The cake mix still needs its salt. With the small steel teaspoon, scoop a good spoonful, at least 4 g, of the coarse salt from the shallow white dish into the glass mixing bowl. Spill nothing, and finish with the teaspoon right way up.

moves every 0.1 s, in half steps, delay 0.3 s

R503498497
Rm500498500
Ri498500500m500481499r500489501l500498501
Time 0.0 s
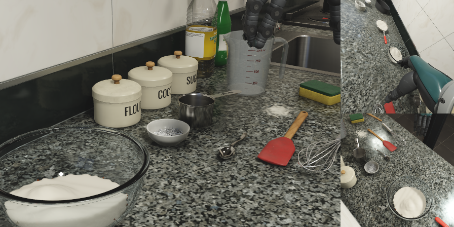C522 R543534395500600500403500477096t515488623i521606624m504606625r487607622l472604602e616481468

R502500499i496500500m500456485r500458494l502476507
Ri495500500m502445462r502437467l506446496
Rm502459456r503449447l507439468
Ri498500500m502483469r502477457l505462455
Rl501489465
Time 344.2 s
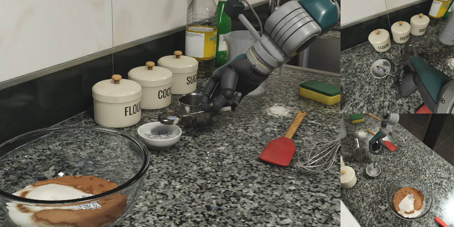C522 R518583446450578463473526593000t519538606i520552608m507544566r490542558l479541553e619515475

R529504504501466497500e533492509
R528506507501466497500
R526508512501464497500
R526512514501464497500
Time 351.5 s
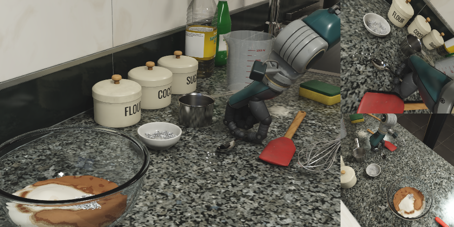C522 R540600454508599492429512569001t518535606i518558608m506543574r490540566l479539560e622515476

Rt500498500i500500499l500500499
Rt500501498i500499498m500500498r500500498l500500498
Rt501502498i500499498m500500497r500500497l501500497
R502500499t500503499i500497499m500500497
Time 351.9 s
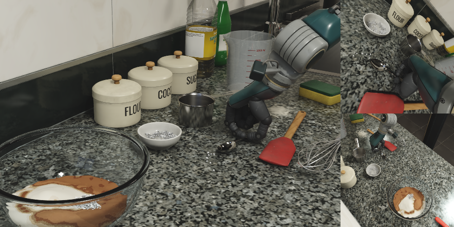C522 R540600454508599492429512569000t517536606i519554608m506543574r490540566l479539560e622515476

Rm500500497r500500497l501501497
Rm500500497r500500497
Rm500500497l500500498
Rm500500497r500500497l500500498
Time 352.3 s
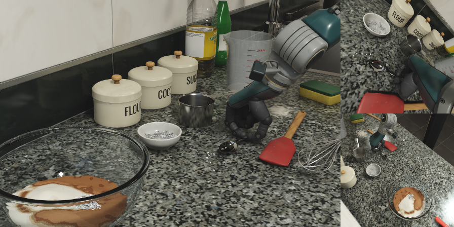C522 R540600454508599492429512569000t518536605i519553607m506543571r490540564l479539557e622515476

Rm500500497
hold
Rm500501498r499501499l500501499
hold
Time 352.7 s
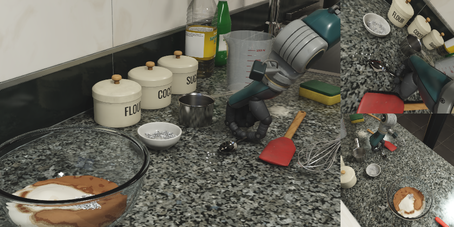C522 R540600454508599492429512569000t518536606i519553607m506544568r491540560l479540554e622515476

hold
R504496499r500502499
R504488499
R501474497
R501464497
R501456497
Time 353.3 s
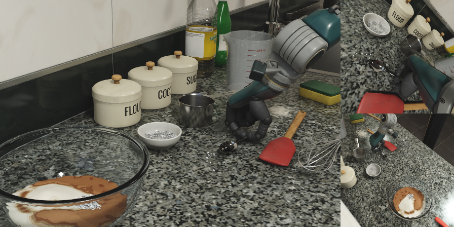C522 R540600455509599492429512569000t517536606i519553607m506545565r490541558l478541553e622515476

R504452499t501503499i501498500
R502458499
R502470499
R501484497t501504498i500497499
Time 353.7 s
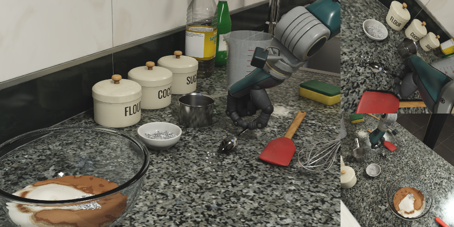C522 R540593454508599492429512570000t517536606i519553607m506545565r490542558l478541553e625513477

Rt500503499
Ri500497499
hold
R504500499
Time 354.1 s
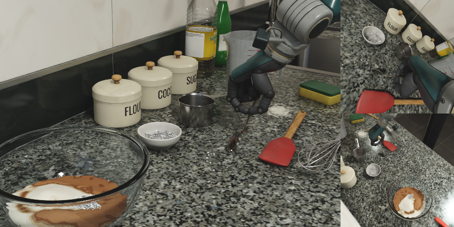C522 R540587455508599492429512570000t518538606i520552607m506545565r490542558l478541553e626512477

R504506500496498500500i500497498
R506512504492496496500t500504499
R507522508487492494500
R507528508485490493500
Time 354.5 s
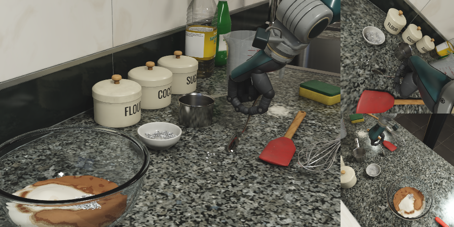C522 R540587454508599492429512569000t518538606i519551608m506545565r490542558l478541553e626512477

R507528508485490493500
R504524505485492495500
R503522503488494496500
R503520503490494497500
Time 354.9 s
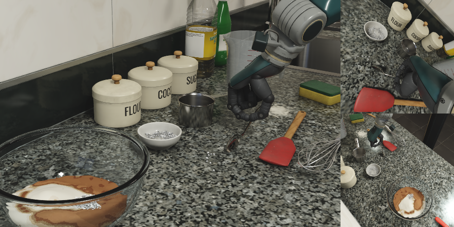C522 R541591456513598483426521564000t517538607i519551608m506545565r490542558l478541553e627511477

R501516502492496496500
R501510502493496498500
hold
hold
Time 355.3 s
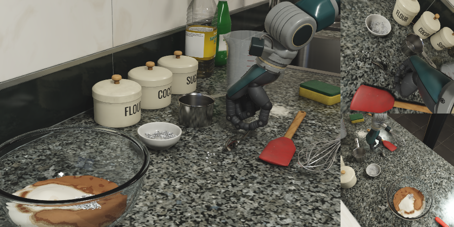C522 R542597457518595475424530557000t517538607i519551607m506545565r490542558l478541553e627512477

hold
R502500499498500490500t500502499i500498499
R498500501497500480500t500500499i500499500
R496498500497498486500t500499500i500501500
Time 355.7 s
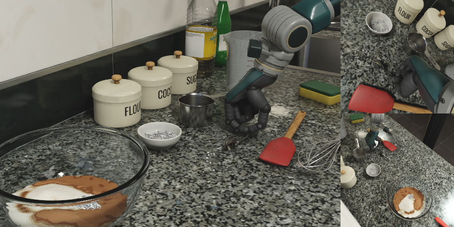C522 R542598457519594472423532555000t517538607i519551607m506545565r490542558l478541553e626512477

R496498500t500498500i500502500
R497498503500500500500t500496500i499505500m500500501r500500501l500500501
R497496503t500492501i498511500m500499505r500499504
R499494503505502502500t501494501i499509500l500499502
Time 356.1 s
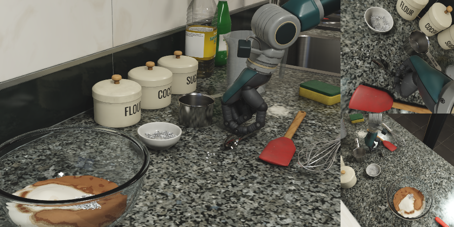C522 R541598457528591470426540554000t517538606i519551608m506545565r490542558l478541553e623514476

R500492500509504507500t500497500m500501504r500500503l501498503
R504494499512506508500m500500502r500500502l501498503
R505496496512508510500t500500499m500500502r500500502l501499503
R507496495516510515500m500499504r500500502l500500502
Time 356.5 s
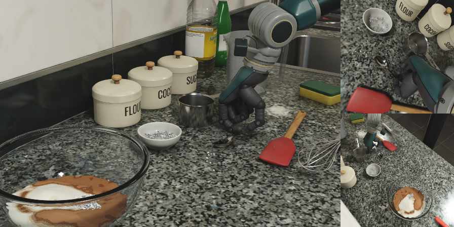C522 R540598458528592471426539555006t517531607i518561607m507544569r490541561l478541554e622514476

R509496495522512518500r500500502l500500502
R508496493524512519500
R508496493524512519500r500499501l500500501
R508498493524512519500r500499501
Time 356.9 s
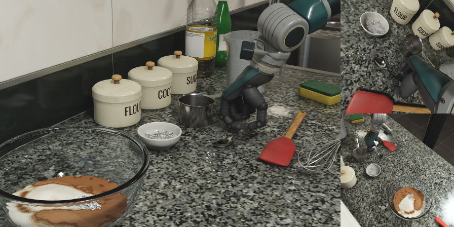C522 R540597458518596480427527563007t517531606i518563607m507544572r490541564l479539558e625513477

R509498495522512518500
R506498493518510515500
R504498494512508510500
R503498497507504506500
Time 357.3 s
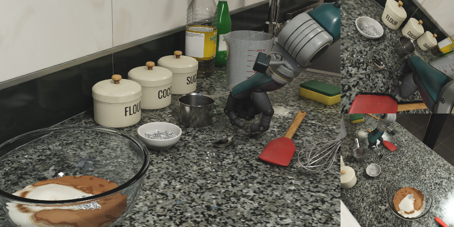C522 R541597458503600497431504572007t517531606i518563607m507543574r490541565l479539559e625513477

hold
hold
R502502499500502500500
R500506500500504500500t500503499i500498499m500500499r500500499
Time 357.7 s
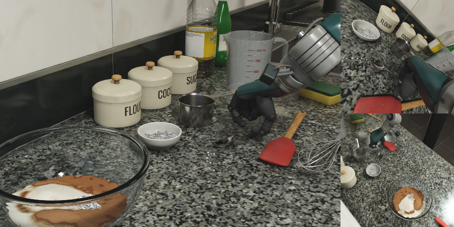C522 R541596458494600507436491576007t517531606i518563607m507543574r490541566l479539559e624514476

R501510502500504500500t500501500i500499500m499500500r500499500
R501512502500504500500t500502499i500498499m500500499r500500499
R502510499t500500501i500500501m500500501r500500501
R503508497
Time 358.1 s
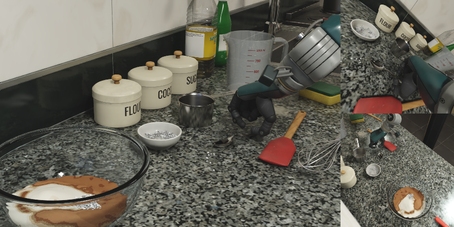C522 R541597458494600507437491577006t517531606i518562607m507543574r490541566l479539559e623514476

R503506497
R502504499
hold
hold
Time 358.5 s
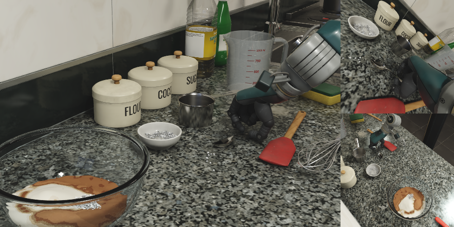C522 R541600458495600507438491578004t517533606i518562608m506543574r490540566l479539559e622515476

hold
Rt500505500i500495500
hold
Ri501495500
Ri501495500
Ri501495500
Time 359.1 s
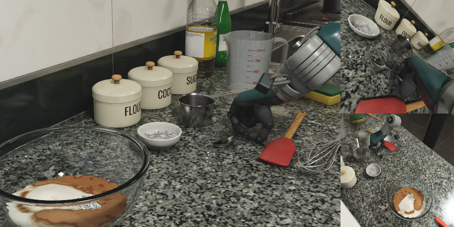C522 R541601458495600507438491578003t517533607i518561608m506543575r490540566l479539559e621516476

Rt500498499i500498499m500500499r500500499
Rt500501497i500497497m500500497r500500497l501501498
Rt501502497i500498497
Rt501505498i501496498m500500497r500500497l501500497
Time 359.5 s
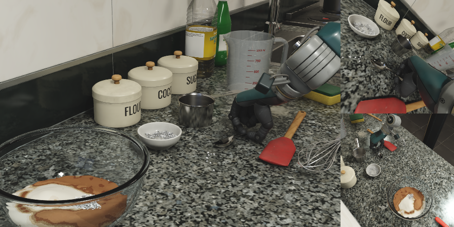C522 R541600459495600507438491578000t517537607i519555609m506543575r490540566l479539559e621516476

Rm500500497r500500497l500500498
Rm500500497r500500497l500500498
Rt500503499i500497499m500500497r500500497l500500498
Rm500500497r500500497l500501498
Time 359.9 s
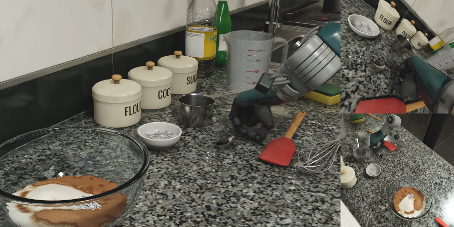C522 R541601459495600507438491578000t518536605i519554607m506543572r490540563l479540557e621516476

Rm500500497r500501498l500501498
hold
Rm500501498r499501499l500501499
hold
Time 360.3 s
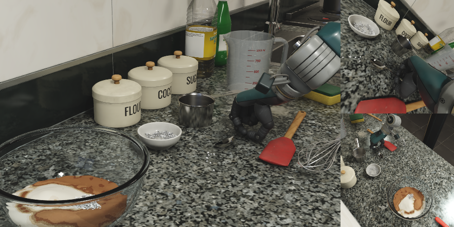C522 R541600458495600507438491578000t518537606i519554608m507543568r490540560l479540554e621516476

hold
Rr500501499
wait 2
Rt500501499i500498499
Rt499500500i500499500r500499500
Rt500499500i500501500
Rt500499500i500502500
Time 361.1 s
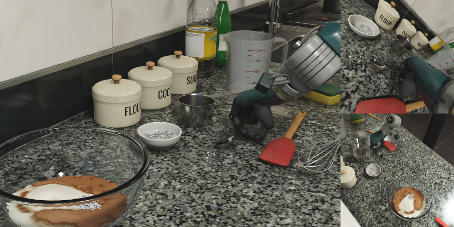C522 R541600458495600507438491578000t518537606i519554608m507544565r490542558l478541553e621516476

Rt501498500i500503500
Rt500497501i499503500
Rt500497500i499503500
Rt500499500i500504500m500499504r500500502l500498502
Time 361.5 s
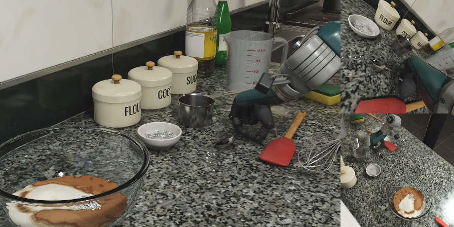C522 R541600458495600507438491578000t518535606i519555608m507544565r490541558l478541553e621516476

Ri500503500m500500506r500501504l500499504
Rm500499507r500499506
R502498499496498495500m500500505l500500503
R502496499487496488500m500500503r500499503
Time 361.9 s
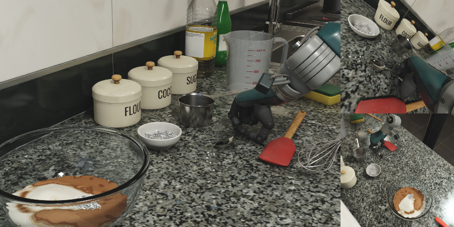C522 R541601459495600507438491578004t518533606i518560608m507544567r490541559l478540554e621516476

R500496500484494487500r500500502l500500502
Rm500500501r500500502
Rl501500501
hold
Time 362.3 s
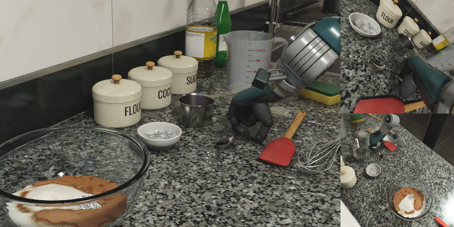C522 R541600458500600501436500577004t518533606i518561608m507544573r490540564l478540557e622515476

hold
Rt500502500i500497500l500499501
Rt499505500i500495500
Ri500495500
Rt500503500i501495500
Ri501495500
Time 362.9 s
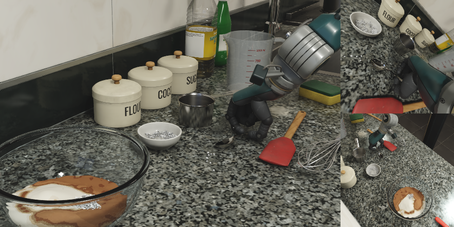C522 R541600458502600499435502576003t518533606i518560608m507543574r490540566l479540559e623515476

Rt500498499i500499499
Rt500501498i500498498m500500498r500500498l501501498
Rt501502498m500500497r500500497
Rt501504499i501497499m500500497l501501497
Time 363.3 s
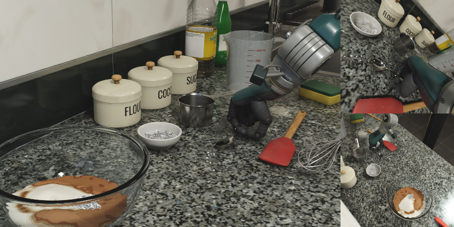C522 R541600458502600499435502576000t517537606i519555609m507543574r490540566l478539560e623515476

Rm500500497r500500497
Rm500500497r500500497l500500498
Ri500497499m500500497r500500497l500500498
Rm500500497r500500497l500500498
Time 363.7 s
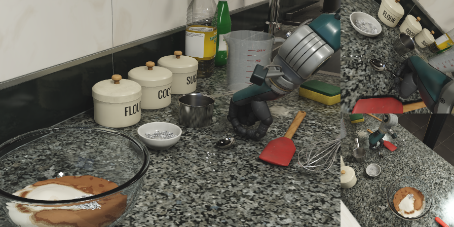C522 R541600458502600499435502576000t517537605i519554607m507544571r490540564l479540557e623515476

Rm500500497l500501498
hold
Ri501496498m500501498r500501499l500501498
hold
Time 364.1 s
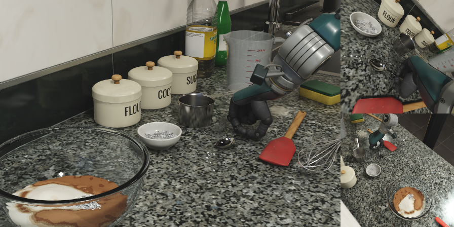C522 R541600458502600499435502576000t518537606i519554608m507544567r490540560l479540555e623515476

hold
R501494497r500501499
R501486497
R502476499
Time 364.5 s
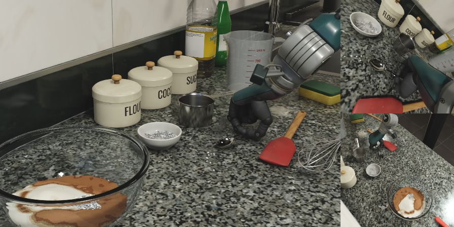C522 R541600458502600499435502576000t518537606i519554608m507544565r490541559l478541552e623515476

R504466499
R504456499
R502450499t500504498i500497499r499501499
R502458499
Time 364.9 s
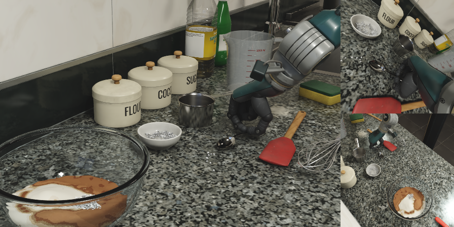C522 R541598458502600498435503576000t518537606i519553607m507545565r490542558l478541552e623514476

R502470499
R502484499
hold
hold
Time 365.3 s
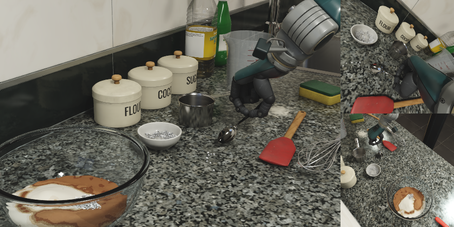C522 R541588458502600498435502576000t517537606i519553607m507545564r490542557l478541552e626512477

R500494496498502501500
R497488493498506501500
R492480490500512500500
R489476487500516500500
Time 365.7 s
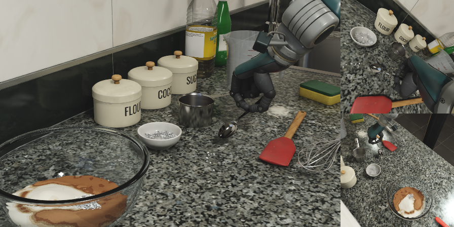C522 R541586458502600498435503576000t517537606i519553607m507545564r490542557l478541552e627511477

R486476484500522500500
R480478480498526501500
R476486477498530501500
R476492475500532500500
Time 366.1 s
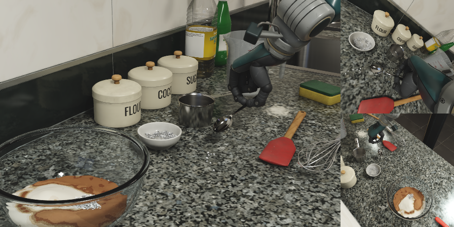C522 R539582456502600497443503582000t517537606i519553607m507545564r490542557l478541552e624513477

R476496475499534498500
R474498476497534499500
R474498476498532501500
R476496477500532500500
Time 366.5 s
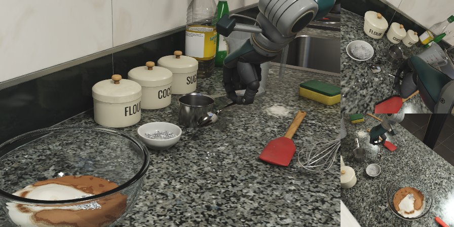C522 R533580451501600496464505593000t517537606i519553607m507545564r490542557l478541552e614518473

R475496479499532498500
R473496480498528494500e452510469
R474496486498522488500
R472494493497516482500t501505497i500498499
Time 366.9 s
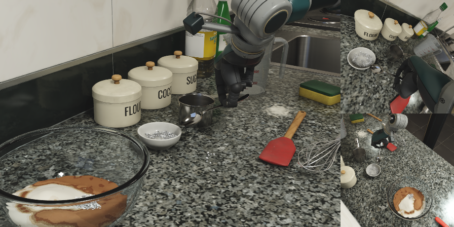C522 R527580446500600494488506599000t517537606i519553607m507545564r490542557l478541552e603523468

R470494500497510475500
R470492505496506472500
R474494505496504472500
R481496505497502475500
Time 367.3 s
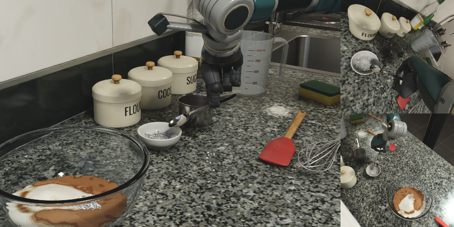C522 R521579444511599491505509599000t517537606i519553608m507545564r490542557l478541552e592525460

R486496503498502484500
R494496500498502490500e480492475
R498496501
hold
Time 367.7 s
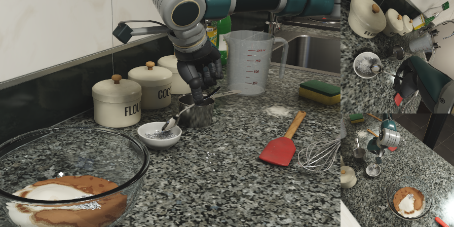C522 R516578445530594486510511599000t517537606i519553608m507545564r490542557l478541552e581526449

hold
R503498497
hold
R503500497502500493500e488490485
R503500497501500485500e474478471
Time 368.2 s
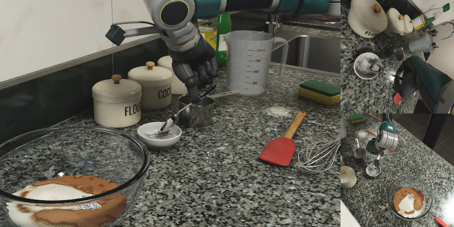C522 R515578446533593486511511599000t517537606i519553608m507545564r490542557l478541552e578525446

R500498496500498477500e464474454
R501498497500500472500e455480438
R501504497501500480500
R504510499501500491500
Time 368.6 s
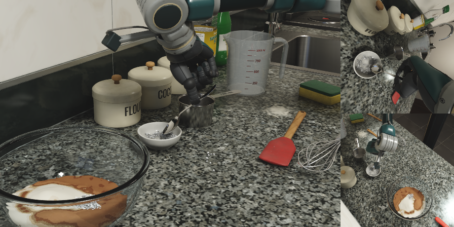C522 R515578445540590486511510599000t517537606i519553608m507545564r490542557l478541552e576522444

R502516499502500506500
R496516500500500517500
R489514500500498523500
R485510499500498523500
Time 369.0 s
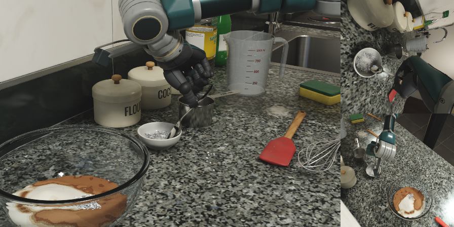C522 R515580445551585486512509599000t517537606i519553608m507545564r490542557l478541552e570520435

R485508499500498522500e505498513
R487510500500496522500e511492519
R494510502500496528500e524498536
R504512500499498532500e535502549
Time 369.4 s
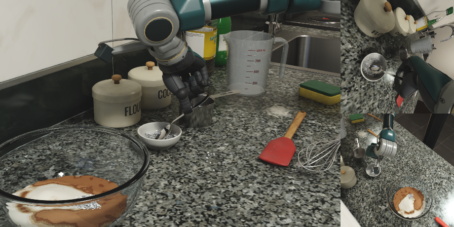C522 R511583445535593487509510599000t517537606i519553608m507545564r490542557l478541552e573520440

R511514500499498532500
R510512498499500530500
R510512498496500529500
R510514498496500529500
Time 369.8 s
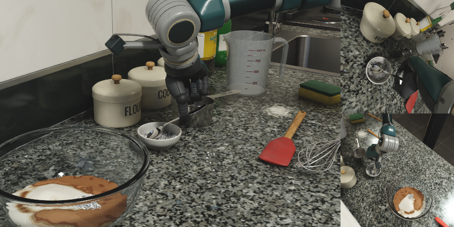C522 R509586446517598488505512599000t517537606i519553608m507545564r490542557l478541552e579520447

R510512498497502531500
R512512498496502534500
R515514499494502534500
R515512501494500534500
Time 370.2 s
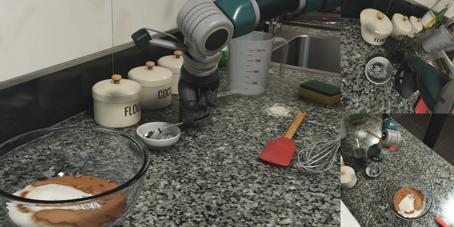C522 R510590446494599486502514599000t517537606i519553608m507545564r490542557l478541552e587520457

R515510501494500534500
R515506499494500536500
R515504499494500536500
R515502499494500534500
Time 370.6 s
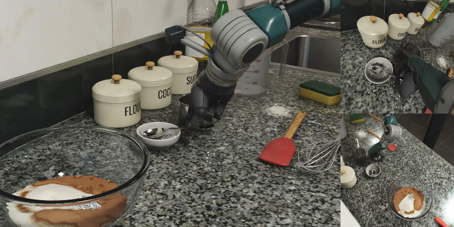C522 R511592446469593483499518598000t517537606i519553608m507545564r490542557l478541552e597521464

R511500500493500528500
R508498499495500521500
hold
hold
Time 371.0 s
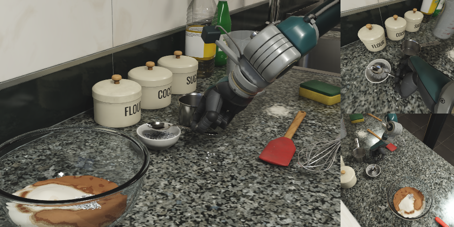C522 R513593446446581479494521598000t517537606i519553608m507545564r490542557l478541552e607521470

hold
hold
hold
hold
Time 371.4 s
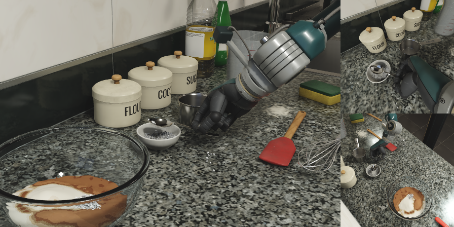C522 R513593447440577478493522597000t517537606i519553608m507545564r490542557l478541552e610520471

hold
hold
R502488499508498486500
R504480500514496474500
R503476501516496468500e474490488
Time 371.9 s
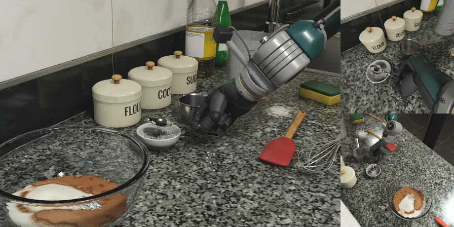C522 R513593447441577478493522597000t517537606i519553608m507545564r490542557l478541552e610520471

R503476501515496467500
R500476500515496467500
R499478498515496467500
R497476499515496467500
